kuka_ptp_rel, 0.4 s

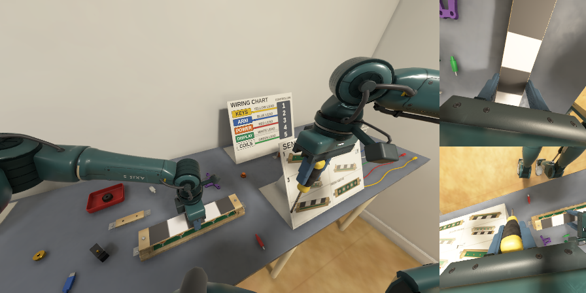R joints 127 66 -105 127 -66 96 -132, 330 -252 266, 1 1 -100, -23 97 1, 29. L joints 93 19 -110 107 -96 72 15, 394 34 53, 6 2 -100, -96 -29 -6, 55. Torso joints 422. Base. Head -8 34. Camera 117 -12 518, 82 -11 -56, -14 -99 0

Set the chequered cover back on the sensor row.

R: GRIP(0.0)
L: PTP_REL {A1 -1.00, A2 -0.67, A3 -0.83, A4 -0.81, A5 -1.13, A6 -0.41, A7 0.24}
L: GRIP(45.1)
